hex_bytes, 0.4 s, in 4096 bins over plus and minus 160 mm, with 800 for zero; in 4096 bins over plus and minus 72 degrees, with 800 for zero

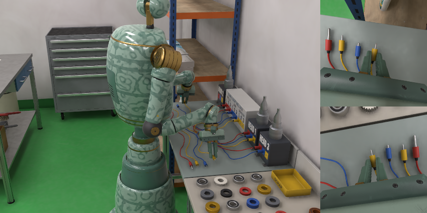R 248 869 1443, 7 93 -36, -98 -1 -21, 12. L 156 867 2120, -4 93 36, 100 3 4, 12. Base. Camera 908, 0 39 92, 100 0 0

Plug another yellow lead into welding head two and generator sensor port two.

6516165958AE80866FFF687E9AE67779A81D9A9FFC800800800
